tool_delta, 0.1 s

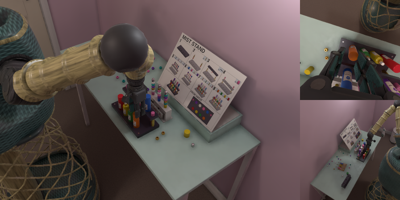R -60 981 908, 0 100 0, -56 0 83, 36. Base. Camera 1901, 0 71 70, 100 0 0

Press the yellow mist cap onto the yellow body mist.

R490457486501501500504 B500500500
